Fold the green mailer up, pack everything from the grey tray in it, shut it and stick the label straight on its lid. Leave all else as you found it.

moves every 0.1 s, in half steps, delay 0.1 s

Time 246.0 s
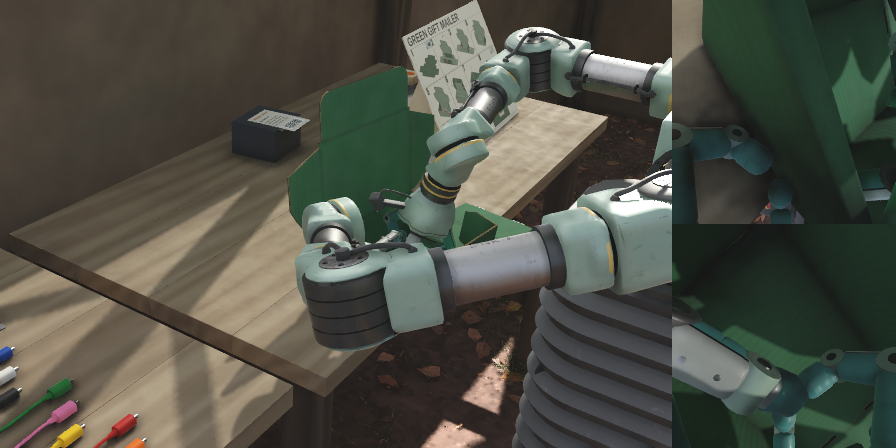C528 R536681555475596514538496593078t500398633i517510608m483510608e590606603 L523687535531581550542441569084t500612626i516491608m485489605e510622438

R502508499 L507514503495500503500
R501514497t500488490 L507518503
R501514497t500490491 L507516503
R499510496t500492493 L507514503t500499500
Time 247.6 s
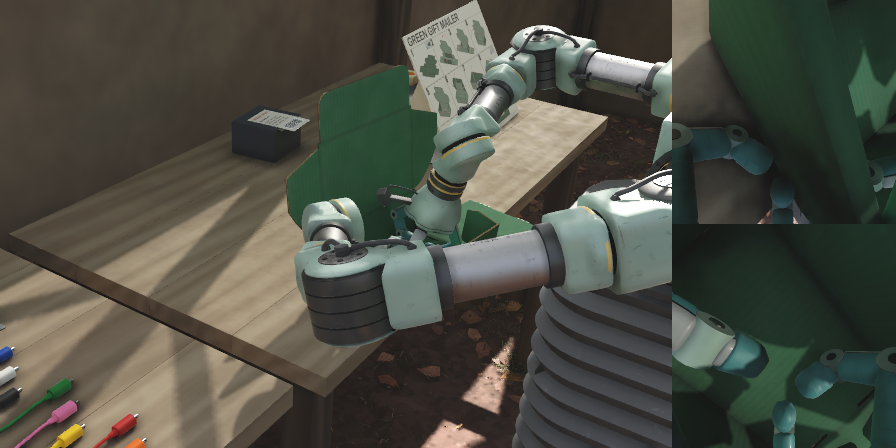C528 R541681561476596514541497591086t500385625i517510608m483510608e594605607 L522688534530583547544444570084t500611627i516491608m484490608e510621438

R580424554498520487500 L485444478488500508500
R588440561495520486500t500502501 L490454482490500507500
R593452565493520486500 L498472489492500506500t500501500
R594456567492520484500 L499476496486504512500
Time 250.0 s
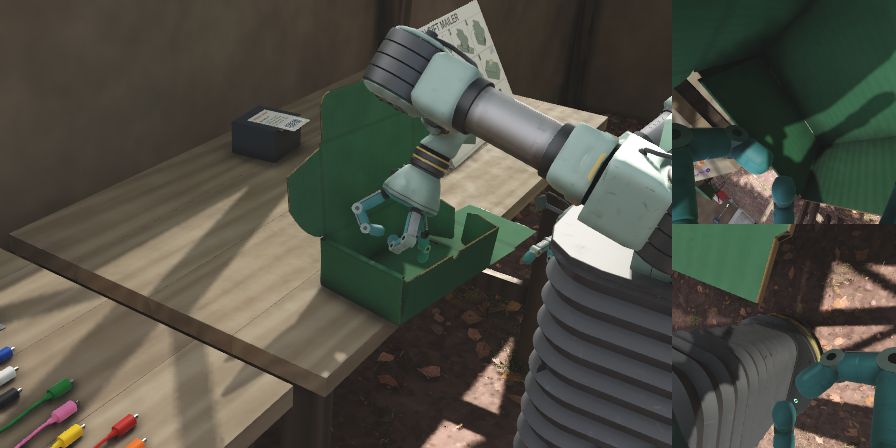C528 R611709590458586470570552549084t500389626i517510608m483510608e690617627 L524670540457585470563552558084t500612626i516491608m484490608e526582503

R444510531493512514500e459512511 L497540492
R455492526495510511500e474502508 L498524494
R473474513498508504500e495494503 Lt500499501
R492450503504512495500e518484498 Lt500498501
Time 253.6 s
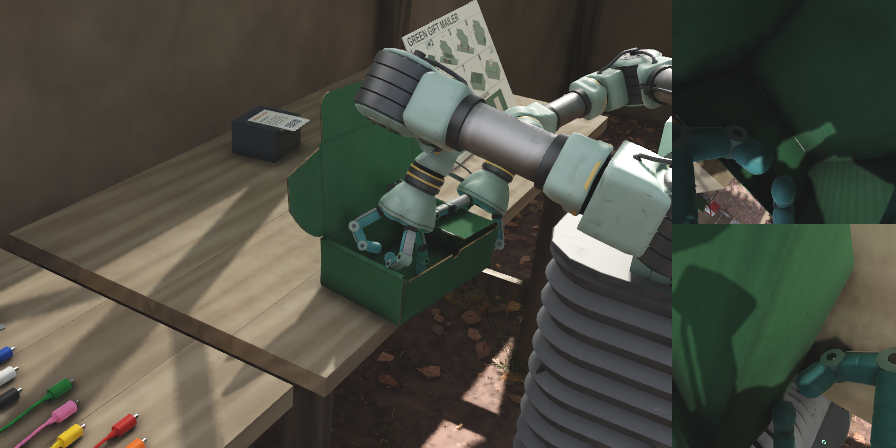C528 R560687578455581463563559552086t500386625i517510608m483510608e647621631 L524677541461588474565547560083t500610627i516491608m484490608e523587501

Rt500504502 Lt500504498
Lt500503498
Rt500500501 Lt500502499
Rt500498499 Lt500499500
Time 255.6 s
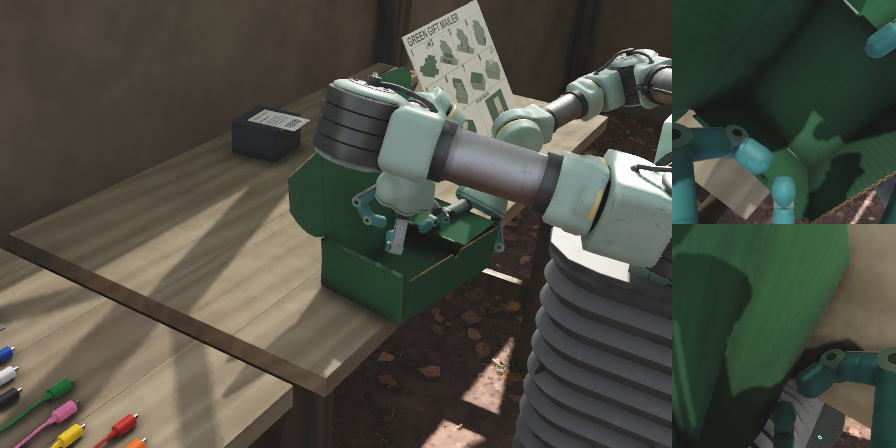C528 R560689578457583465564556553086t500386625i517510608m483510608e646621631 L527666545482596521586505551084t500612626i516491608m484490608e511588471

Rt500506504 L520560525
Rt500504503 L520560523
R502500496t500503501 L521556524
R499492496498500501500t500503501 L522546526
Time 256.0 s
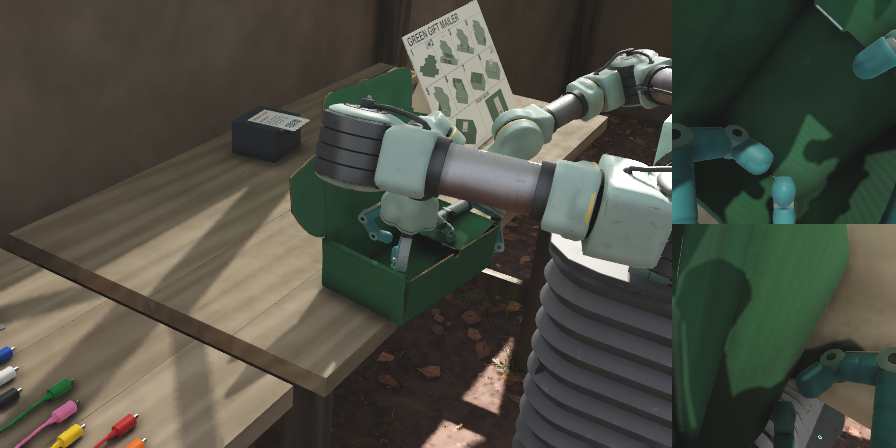C528 R560689578457583465564556553083t500390628i517510608m483510608e646621631 L531676550484596524587502550084t500612626i516491608m484490608e511596476

R498484494498500504500 L522536526
R496480493496500505500t500501500 L521528527
R492478491496500505500t500498499 L522526526t500499500
R492480491496500505500t500496498 L522516526
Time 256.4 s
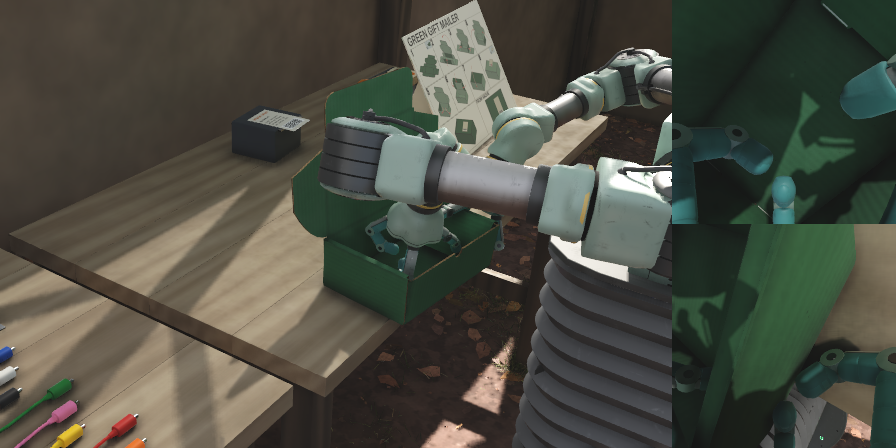C528 R560688578456582464564557552081t500393629i517510608m483511608e646621631 L534684554485596524587501550084t500612626i516491608m484490608e512602482

R492482491496500505500t500496498 L523506523t500499501
R494490492 L522494521
R494494492 L523488520t500503498
R494500492 L522484521t500507495
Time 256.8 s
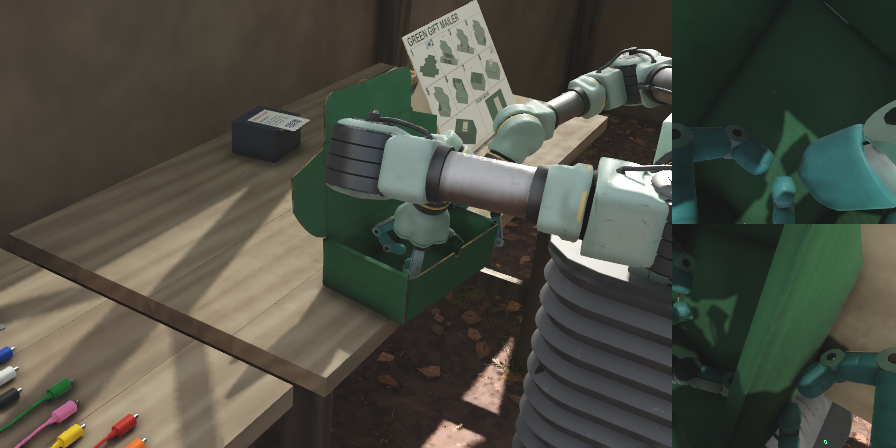C528 R559685578454580462562560551085t500389627i517510608m485514607e647621631 L538685558485596524587501549081t500607630i516491608m484490608e514604487

R496502491 L520478523t500510493
R496504491502502499500 L518474519
R497506492503502498500 L516474513t500512490
R498508494505502497500 L513480508t500510491
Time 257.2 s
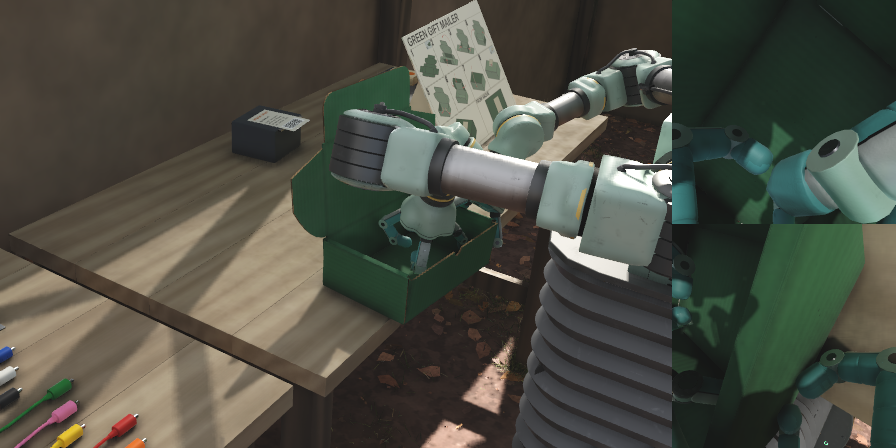C528 R559686578454580461562560550084t500388626i517510608m485513605e647621631 L540683561484596523587502549079t500605633i516491608m484490608e516602491

R498508494504500495500e479494497 L508486504t500509492
R500512493504500495500 L504496502t500509492
R500514493504500495500 L501506502t500509492
R500516493 L502512499
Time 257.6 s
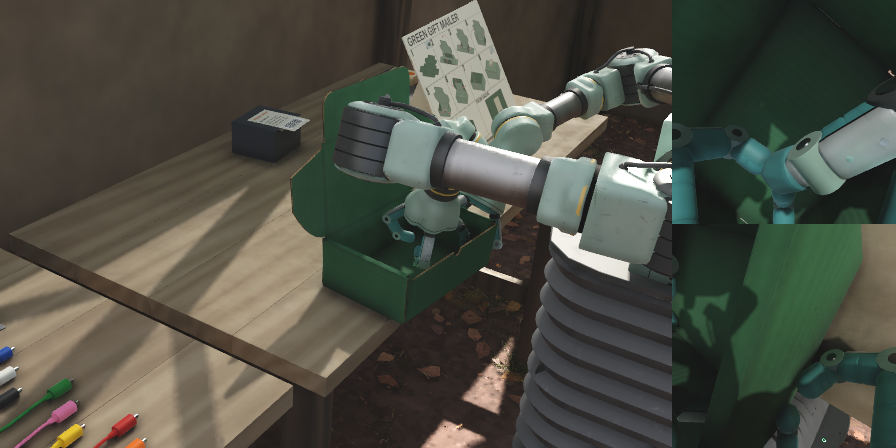C528 R559687578456582463563558551084t500388626i517510608m485512604e645620631 L541682562483596523587504549078t500603633i516491608m484490608e517600492

R498516494 L502514499502498499500
Lt500509494
Lt500509494
Lt500509493
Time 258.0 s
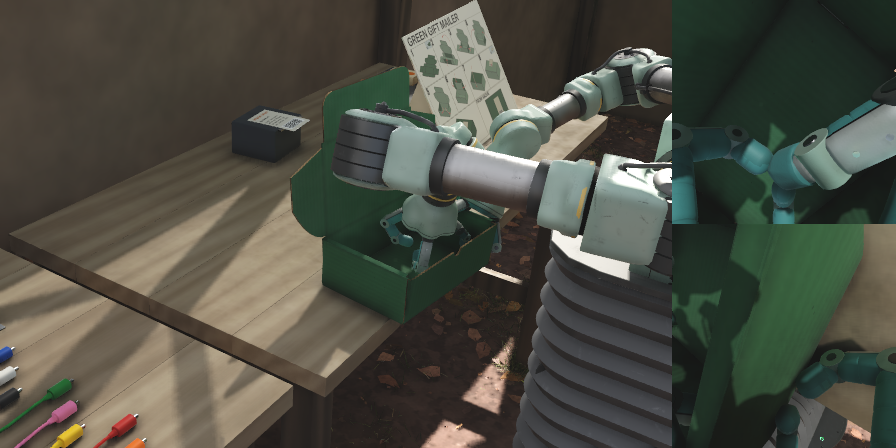C528 R559689578456582464564557552084t500388626i517510608m485511604e645621631 L540684562484596524587502550080t500606631i516491608m484490608e516602491

Lt500509493
L507500503t500508493
Lt500507494
Lt500505495
L503500498t500503496
R501502497502500499500 L486496483499494503500t500502496
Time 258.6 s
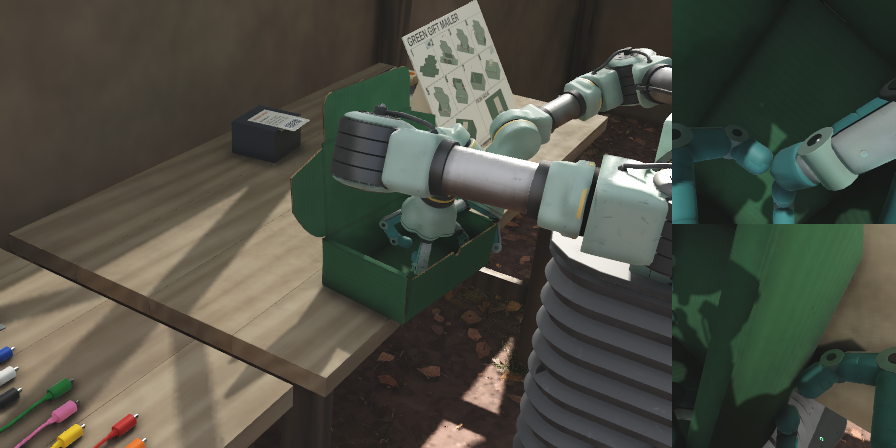C528 R559689578457583464564556552084t500388626i517510608m485511604e645621631 L540684562485596524587501549080t500606631i516491608m484490608e516603490

R501498502502498499500 L468486466498490504500
R502492506 L457454447495486503500t500503498
R504488509500498500500 L459428436491484501500t500503498
R505484511500498500500 L463416431492482496500t500503499
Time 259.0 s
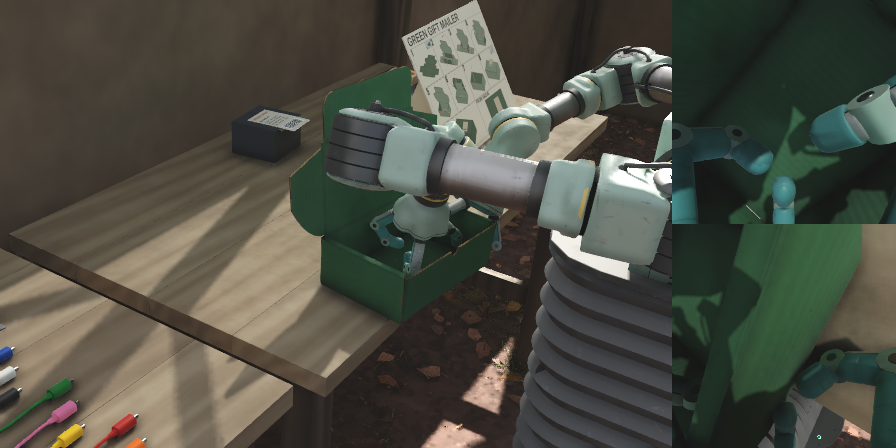C528 R559688579457583464564556553084t500388626i517510608m483510608e644620631 L535680556482596522584503554083t500610627i516491608m484490608e514600486

R511484512502496499500 L464426425493480490500t500502499
R516484513504498495500 L460444423499476481500
R522484514506500494500 L460462423502474474500
R526484516507502493500 L458476424506474469500
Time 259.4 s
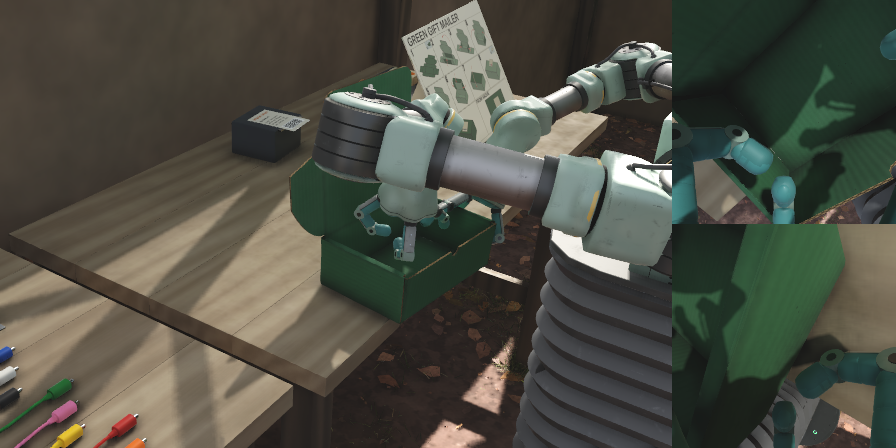C528 R561686581459584464564554555084t500388626i517510608m483510608e646618632 L529668543487598517576499565084t500612626i516491608m484490608e510591473

R527486518507502493500 L461486428508474468500
R526486516508500490500 L461504432510476469500
R526486516508500490500 L461524439513478469500
R526484516508500490500 L461546446513480469500
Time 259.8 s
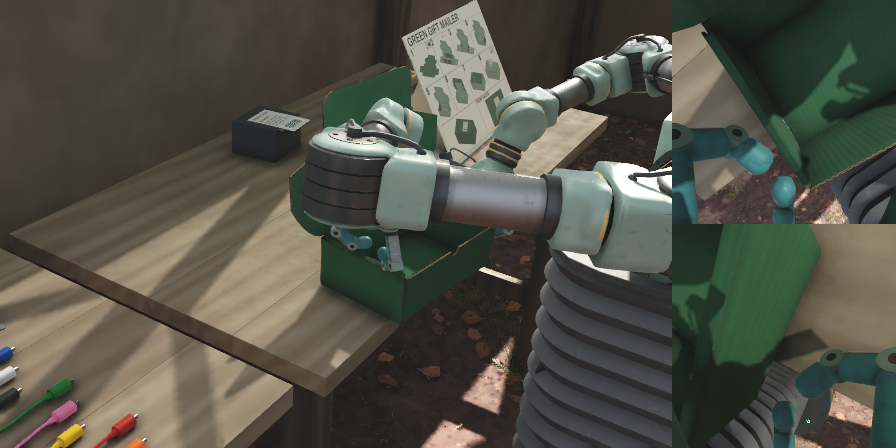C528 R566684585463587468566549557084t500388626i517510608m483510608e649615632 L522667531502598522564482575084t500612626i516491608m484490608e507595453

R526484516507502493500 L461558454516482470500
R526484516507502493500 L464566457515482473500
R524488518507502493500 L467564462515484475500
R518500512 L479552473510490483500
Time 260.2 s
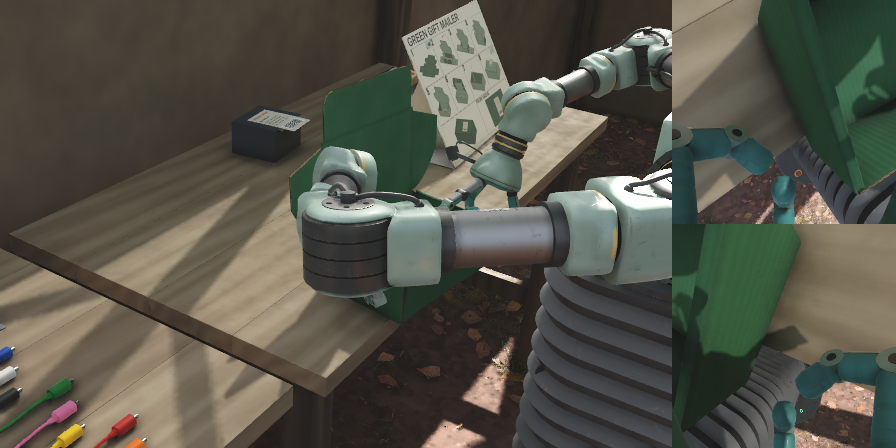C528 R570682588467590472569543558084t500388626i517510608m483510608e651611633 L516677523517594531550465579084t500612626i516491608m484490608e508606437

R509512506 L489536488
R503520501 L499526498
R502524499 L503524501
R502524499 L504524499
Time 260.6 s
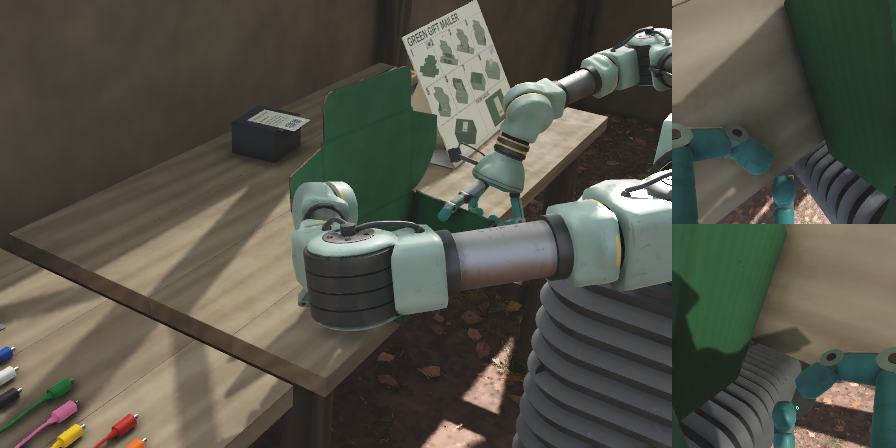C528 R571684589469591474570541558084t500388626i517510608m483510608e652611633 L514684521521591535546459579084t500612626i516491608m484490608e509612432

R502522499 L502522499
R502516499 Lt500499501
R502514499501500497500
Rt500502502 Lt500498502
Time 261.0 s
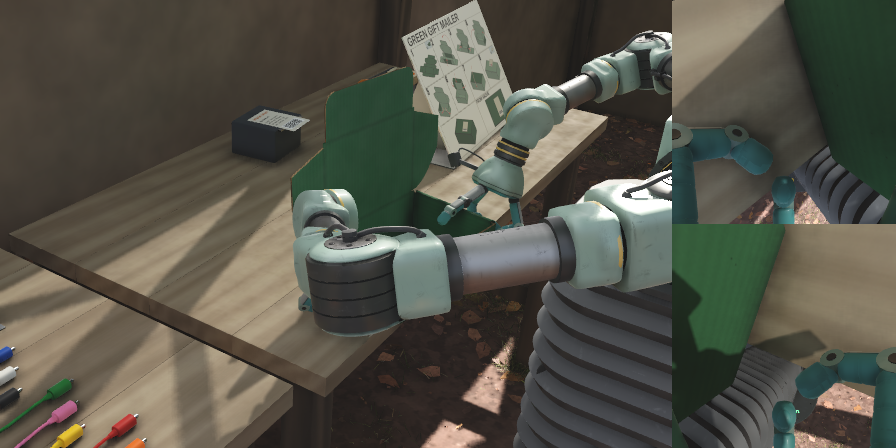C528 R571686589467590473569543558085t500388625i517510608m483510608e652613633 L514686522521590537546457578084t500612626i516491608m484490608e510614433

Rt500503502
R504512499t500504503 L501514494t500498503
Lt500497503
Rt500503503 Lt500496504
L499514496t500493506
R506506498503504493500t500502503 L494508499494502502500t500492506
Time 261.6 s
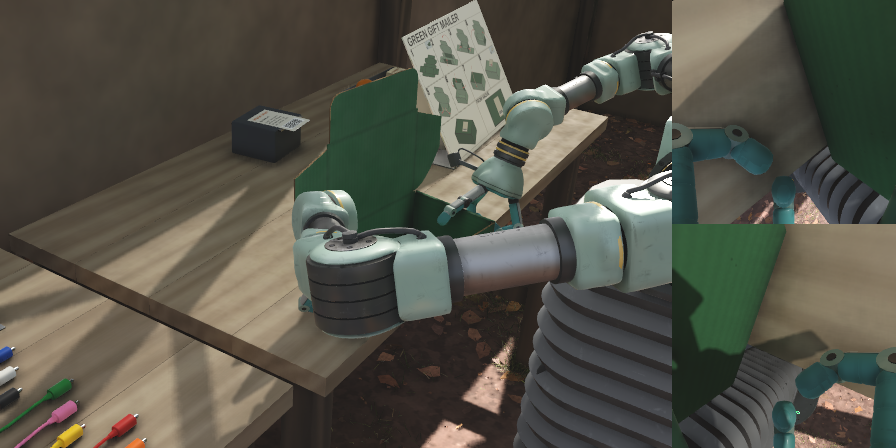C528 R571686589466590473569543558084t500389626i517510608m483510608e652613633 L514686522521590538546457578085t500613625i516491608m484490608e510615432

R504502499 L491504504494504502500t500491507
R500502507t500503504 L488504508494502502500t500491507
R492502517502500496500t500505505 L492506513494498502500
R485504534502496496500t500506506 L493506522494494502500
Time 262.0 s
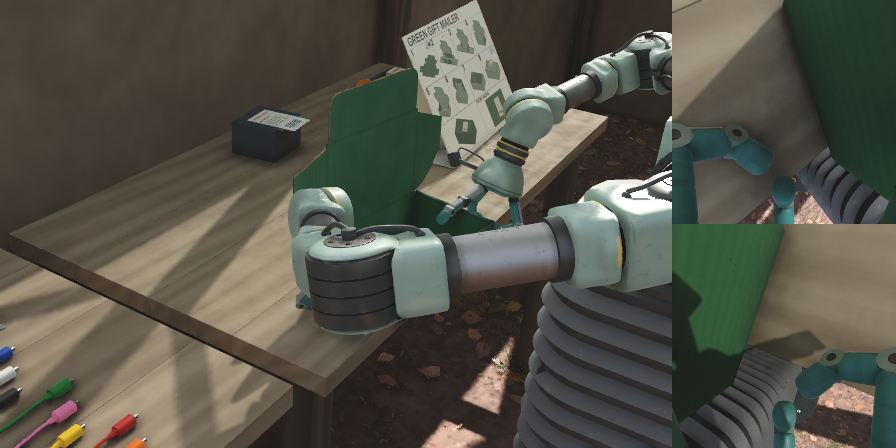C528 R571686590467591474570542558085t500387625i517510608m483510608e652613633 L513686523522590537548457577082t500609628i516491608m484490608e509614434

R477506552501494497500t500508506 L492506532496490501500t500495505
R468506567501492497500t500509506 L490508543496488501500t500497504
R464506575499492496500t500508505 L489508548494486499500t500499502
R462506579499490496500t500507504e462490497 L489508551493486500500t500500501
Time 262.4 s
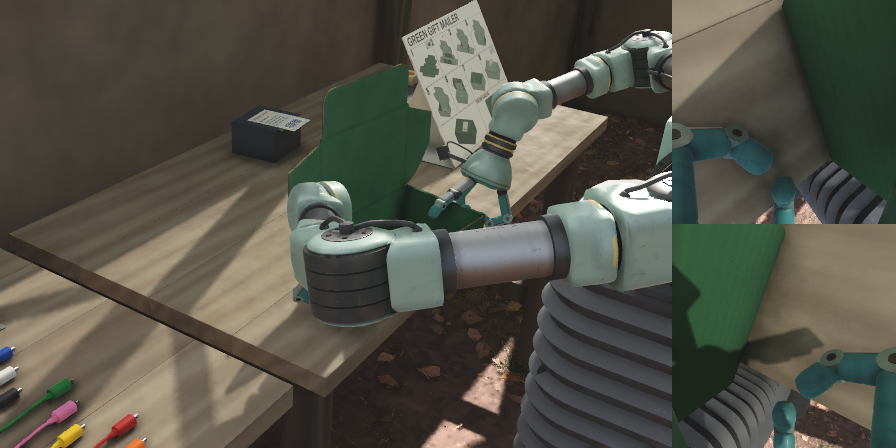C528 R566686598468591472567542561083t500391628i517510608m483510608e651612633 L511686529520590538544457579083t500610628i516491608m484490608e509615438

R464506575499490496500e461496495 L489508548493486500500t500501500
R468506567501492497500t500503503e461498495 L492508542494488502500t500501499
R475506556501494497500t500500502 L495508535496490501500t500499500
R484506540t500500502 L497506524t500496502
